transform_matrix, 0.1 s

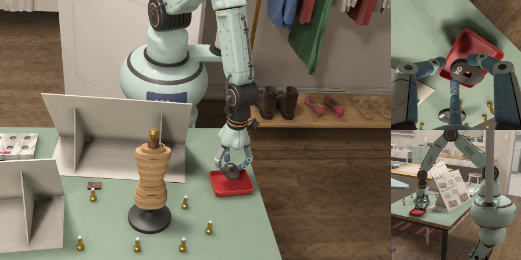R 435 169 60, 1 0 -100, 100 10 1, 43, tips 0 -27 145, 28 13 146, -28 13 146. Base. Camera 1527 -155 991, -80 15 -58, 12 99 9
matrix: -0.096 0.995 0.007 0.435 0.995 0.096 -0.001 0.169 -0.002 0.007 -1.000 0.060; gripper: 0.043; thumb: 0.000 -0.027 0.145; index: 0.028 0.013 0.146; middle: -0.028 0.013 0.146
base: 0.000 0.000 0.000

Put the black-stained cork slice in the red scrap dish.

matrix: -0.095 0.995 0.007 0.436 0.996 0.095 -0.001 0.168 -0.002 0.007 -1.000 0.047; gripper: 0.028; thumb: 0.000 -0.026 0.145; index: 0.021 0.012 0.144; middle: -0.020 0.012 0.144
